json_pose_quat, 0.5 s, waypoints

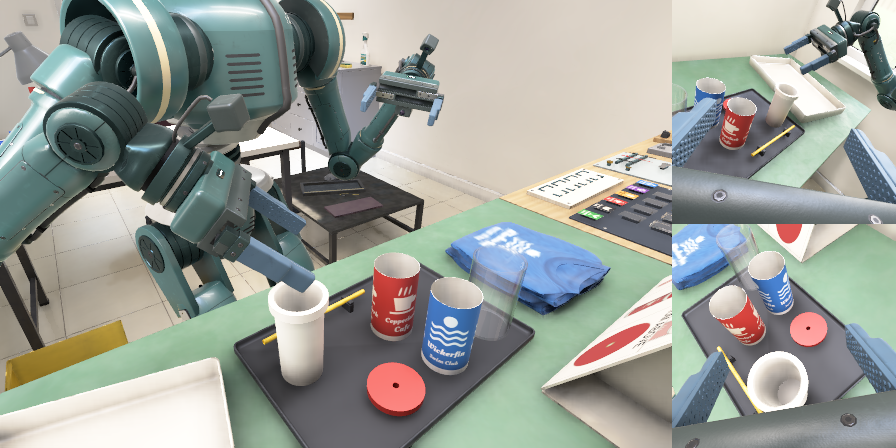R 379 -271 217, 59 50 -64, 64 -77 0, 100. L 325 104 287, 22 -96 -20, -96 -25 13, 110. Base. Camera 599 -548 435, -46 75 -47, 85 53 0
{"right": {"position": [0.379, -0.271, 0.217], "rotation": [0.146, -0.851, -0.310, -0.397], "gripper": 0.100}, "left": {"position": [0.325, 0.104, 0.287], "rotation": [0.428, 0.637, -0.438, 0.468], "gripper": 0.110}, "base": [0.000, 0.000, 0.000]}

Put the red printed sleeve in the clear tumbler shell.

{"right": {"position": [0.432, -0.106, 0.155], "rotation": [0.105, -0.888, -0.348, -0.282], "gripper": 0.087}, "left": {"position": [0.325, 0.104, 0.286]}}
